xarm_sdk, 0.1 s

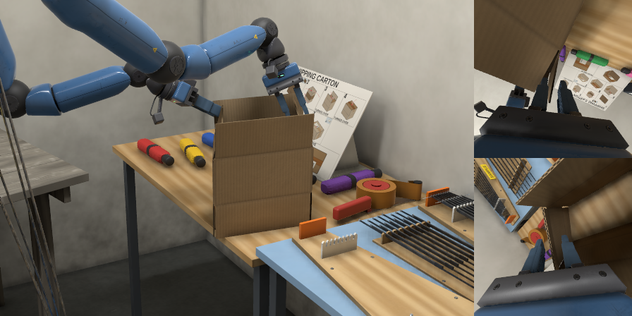R 730 -251 280, 22 -36 -91, -72 57 -40, 35. L 594 -81 275, 76 -43 -49, 33 90 -27, 22. Base. Camera -557 -1566 821, 60 72 -34, 77 -64 0
right.set_servo_cartesian([729.9, -251.4, 280.4, -156.3, -7.4, -131.9])
right.set_gripper_position(314)
left.set_servo_cartesian([594.2, -80.9, 275.3, -151.5, 56.0, -176.0])
left.set_gripper_position(199)
base.move(0.0, 0.0, 0.0)

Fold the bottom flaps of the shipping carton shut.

right.set_servo_cartesian([733.5, -256.9, 265.0, -156.4, -7.0, -131.9])
right.set_gripper_position(0)
left.set_servo_cartesian([606.5, -88.2, 267.0, -150.8, 55.6, -175.5])
left.set_gripper_position(0)
base.move(-0.2, 0.1, 0.0)
